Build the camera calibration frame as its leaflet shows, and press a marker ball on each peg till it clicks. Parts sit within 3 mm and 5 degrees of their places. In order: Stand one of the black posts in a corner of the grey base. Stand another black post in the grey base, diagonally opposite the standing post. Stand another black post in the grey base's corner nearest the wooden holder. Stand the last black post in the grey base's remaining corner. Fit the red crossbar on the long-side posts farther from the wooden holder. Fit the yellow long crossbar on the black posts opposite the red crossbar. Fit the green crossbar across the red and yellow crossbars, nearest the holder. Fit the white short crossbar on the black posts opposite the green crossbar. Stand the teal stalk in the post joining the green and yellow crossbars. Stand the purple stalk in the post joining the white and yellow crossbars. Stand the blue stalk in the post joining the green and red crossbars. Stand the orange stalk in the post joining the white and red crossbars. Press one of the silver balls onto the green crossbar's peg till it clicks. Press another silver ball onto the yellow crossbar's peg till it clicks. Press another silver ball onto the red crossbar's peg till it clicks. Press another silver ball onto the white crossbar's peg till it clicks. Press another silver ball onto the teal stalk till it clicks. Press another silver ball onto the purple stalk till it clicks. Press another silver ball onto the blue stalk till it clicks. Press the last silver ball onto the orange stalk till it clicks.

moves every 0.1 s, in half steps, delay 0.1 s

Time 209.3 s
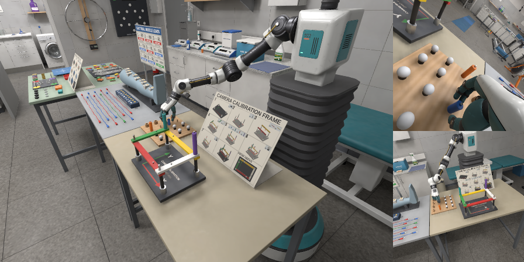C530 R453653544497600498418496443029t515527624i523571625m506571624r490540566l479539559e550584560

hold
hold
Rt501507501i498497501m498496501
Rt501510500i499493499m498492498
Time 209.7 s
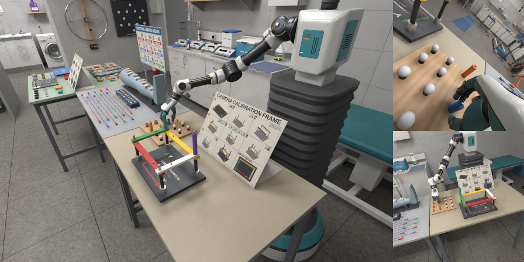C530 R453653544497600498418496443032t515524624i523570625m506570625r490540566l479539560e550584560

Rt501511499i499492498
Rt501513498i500492498m499492497
Rt501513498i499492498m500493497
Rt501512497i499492497m500493496
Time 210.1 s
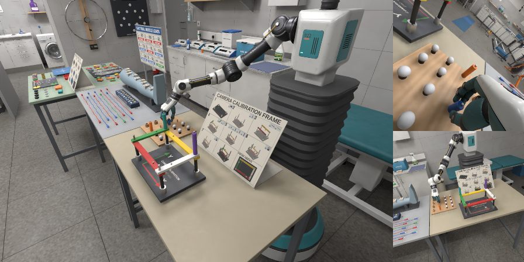C530 R453653544497600498418496443013t516534624i522563624m504562623r490540567l479539560e550584560

Rt501515495i499493497m500493496
Rt501516495m500493496
Rt500516495m500493496
Rt500515495i500493498
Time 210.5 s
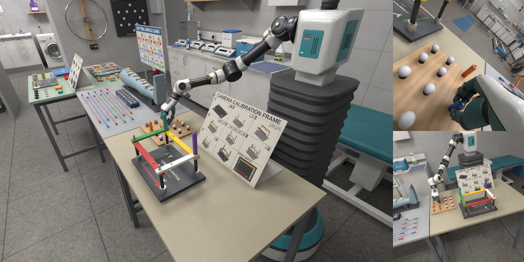C530 R453653544497600498418496443009t516537624i522562623m504559622r490540567l479539560e550584560

hold
hold
R501482498
R501468498
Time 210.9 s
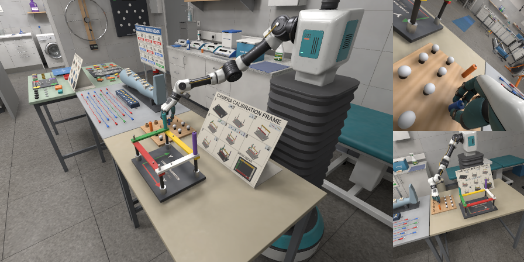C530 R453653544497600498418496443008t516537624i523562624m503558621r490540567l479539560e550584560

R500450498
R496438499500504500500
R483418498500510500500
R473402498500514500500
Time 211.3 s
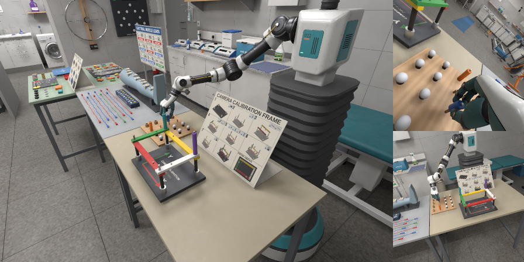C530 R452646544497600498418496443008t516538624i523562624m503558621r490540567l479539560e552584564

R465388498500516500500
R464384496500516500500
R466388496500516500500
R468398497500514500500
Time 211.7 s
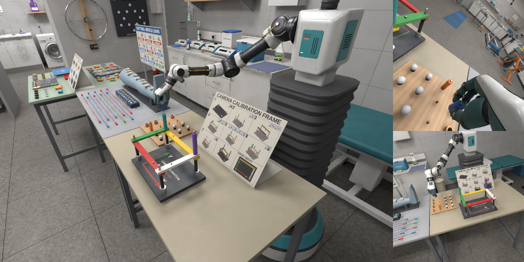C530 R446626544497600498413496452008t516538624i523562624m503558621r490540567l479539560e548579565

R475416498500512500500
R481436498500508500500
R492462500
hold
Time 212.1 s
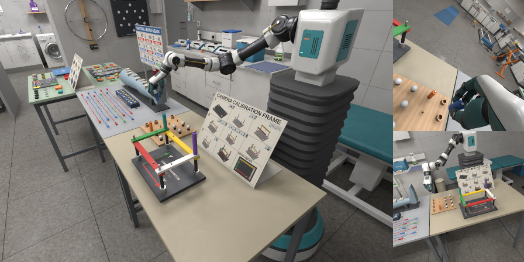C530 R440610544497600498409496459008t516538624i523562624m503558621r490540567l479539560e542574562

hold
R504496499
hold
B500499503
B499496513
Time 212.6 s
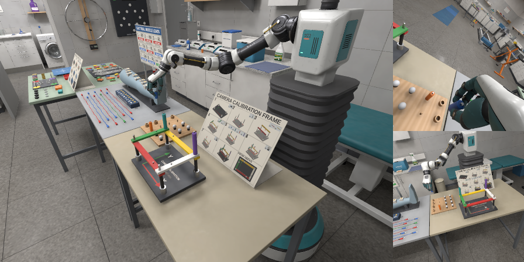C530 R439608544497600498409496459008t516538624i523562624m503558621r490540567l479539560e542573562

B498491528
B498486543
B498482555
B497479564
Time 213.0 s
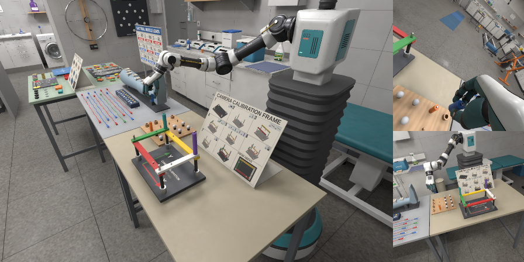C530 R434608529497600498413496451008t516538624i523562624m503558621r490540567l479539560e536573558

B497477570
B497475575
B497475575
B497477571
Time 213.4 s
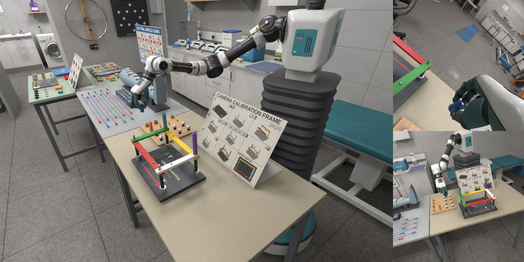C530 R427608495497600497425496434008t516538624i523562624m503558621r490540567l479539560e521573545

B498479565
B498482556
B498486543
B498490530
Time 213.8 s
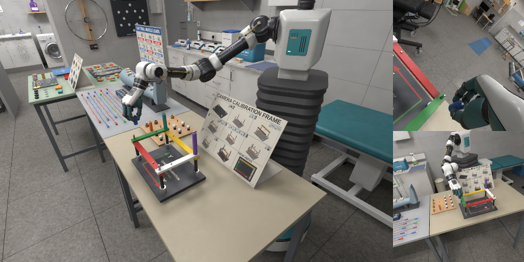C530 R427608465498600497438496421008t516538624i523562624m503558621r490540567l479539560e510573530

B499495515
hold
hold
hold
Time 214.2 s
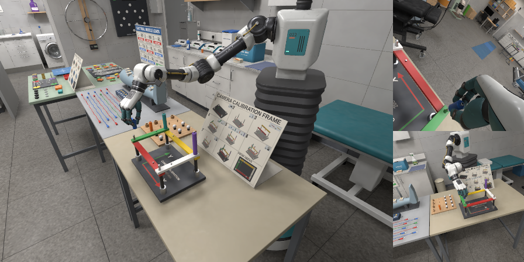C530 R428608458498600497442496419008t516538624i523562624m503558621r490540567l479539560e507573525

hold
hold
R487492497500506500500
R478488493500512500500
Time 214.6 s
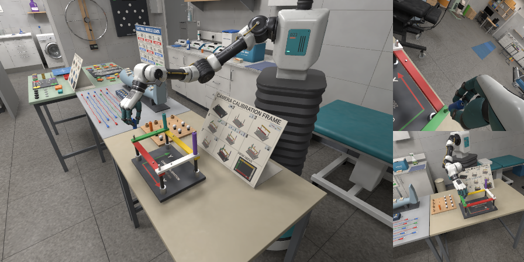C530 R428608459498600497441496419008t516538624i523562624m503558621r490540567l479539560e508573525

R482500492500512500500
R493520498500508502500
R500528502
R502522501
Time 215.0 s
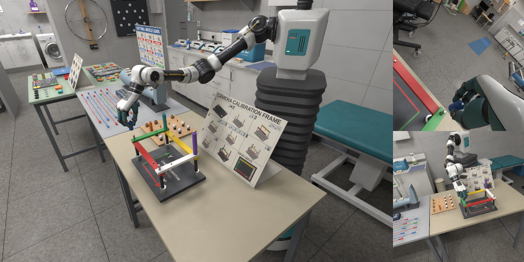C530 R424610457498600497436496423008t516538624i523562624m503558621r490540567l479539560e508572520

R502510501
hold
R504496501
hold
hold
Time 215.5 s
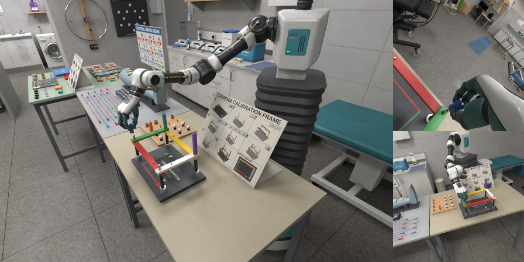C530 R424613457497600497436496423008t516538624i523562624m503558621r490540567l479539560e508573519

R505490503504500491500
R504486501508500484500
R506490499507500486500
R508500498
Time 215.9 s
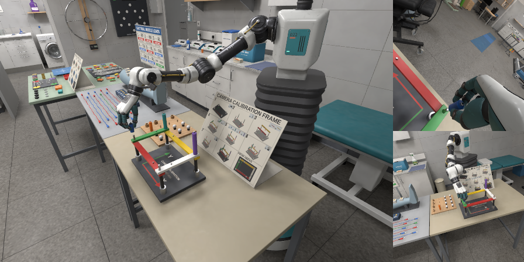C530 R424612457504600500436503423008t516538624i523562624m503558621r490540567l479539560e508570516

R507504502502500500500
hold
hold
hold
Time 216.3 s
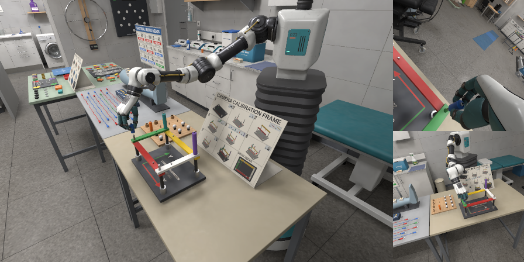C530 R425613457505600501436504423008t516538624i523562624m503558621r490540567l479539560e507568514

hold
hold
R504494501
hold
R504494501
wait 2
R504498501
R504500501
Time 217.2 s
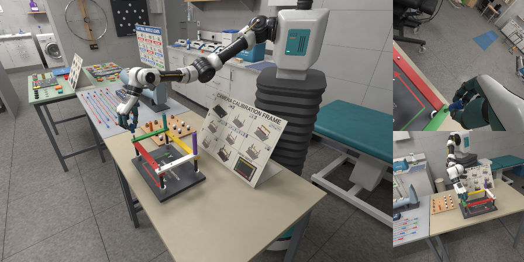C530 R425613457505600501436504423008t516538624i523562624m503558621r490540567l479539560e507568514

R504504501
R504504501
R505506503
R503506503
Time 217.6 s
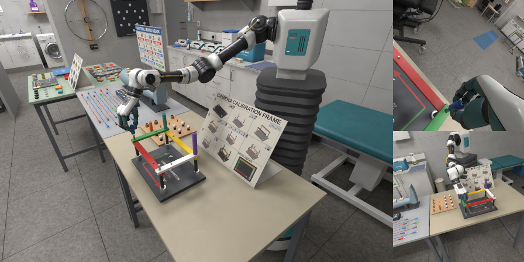C530 R425614457505600501436504423008t516538624i523562624m503558621r490540567l479539560e508569513

R503506503
R504502501
R504502501
R504502501
